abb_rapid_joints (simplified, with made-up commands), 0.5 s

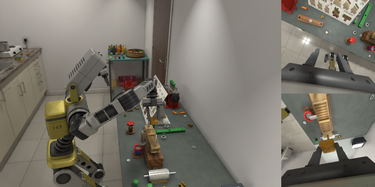R joints 131 23 -122 85 -67 107 147, 453 -217 275, -9 -47 -88, 98 -18 0, 44. L joints 128 71 -75 128 -62 112 -117, 295 270 333, 29 0 -96, 0 -100 0, 57. Torso joints 353. Base. Camera 15 -1112 911, 33 84 -43, 93 -36 2
T_ROB_R: MoveAbsJ [130.7,23.3,-121.5,84.8,-66.9,107.3,147.5], v10, fine, tool0;
T_ROB_R: g_MoveTo 43.6;
T_ROB_L: MoveAbsJ [127.5,70.9,-75.1,127.7,-62.2,111.9,-116.8], v10, fine, tool0;
T_ROB_L: g_MoveTo 56.6;
Set_torso [353.3];
Set_base [0.0,0.0,0.0];

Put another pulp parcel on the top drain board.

T_ROB_R: MoveAbsJ [130.6,23.1,-121.5,84.7,-66.8,107.3,147.6], v50, fine, tool0;
T_ROB_R: g_MoveTo 42.2;
T_ROB_L: MoveAbsJ [127.5,71.1,-75.1,127.7,-62.3,111.9,-117.0], v40, fine, tool0;
Set_base [0.0,0.0,-2.8];
